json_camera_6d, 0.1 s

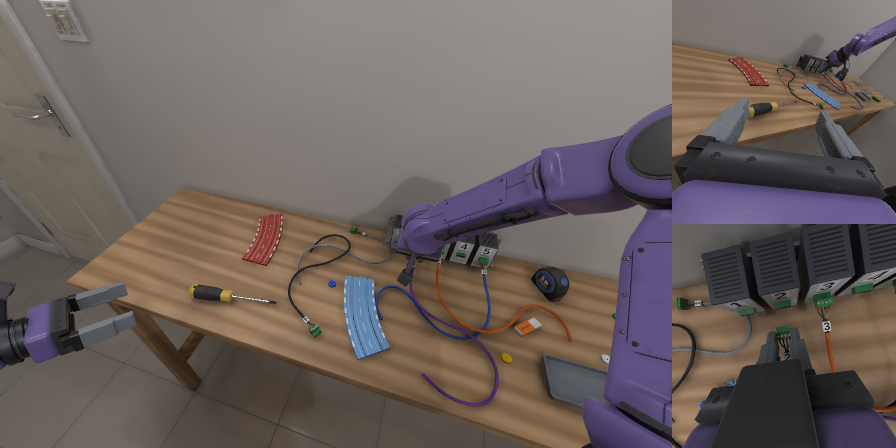R 201 80 739, 16 34 93, 95 21 -24, 19. L -398 151 542, 76 -24 60, 64 35 -68, 94. Base. Camera 1416, 0 -74 -67
{"right": {"position": [0.201, 0.080, 0.739], "rotation": [0.274, -0.918, 0.286, 0.948, 0.208, -0.242], "gripper": 0.019}, "left": {"position": [-0.398, 0.151, 0.542], "rotation": [0.047, -0.906, -0.420, 0.643, 0.350, -0.682], "gripper": 0.094}, "base": [0.000, 0.000, 0.000]}

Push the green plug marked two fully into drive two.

{"right": {"position": [0.212, 0.069, 0.750], "rotation": [0.275, -0.918, 0.286, 0.948, 0.208, -0.242], "gripper": 0.000}, "left": {"position": [-0.398, 0.151, 0.542], "rotation": [0.047, -0.906, -0.421, 0.643, 0.350, -0.682], "gripper": 0.094}, "base": [0.000, 0.000, 0.000]}
